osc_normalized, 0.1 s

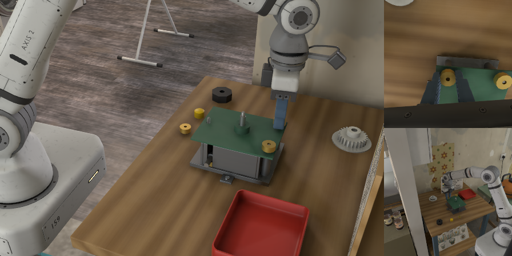R 577 204 945, 0 0 -100, 10 -99 0, 23. Base. Camera 641 -534 1412, -27 78 -56, 95 33 0

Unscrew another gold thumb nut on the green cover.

[0.000, -0.002, 0.000, 0.000, 0.000, 0.005, 0.38, 0.000, 0.000, 0.000]
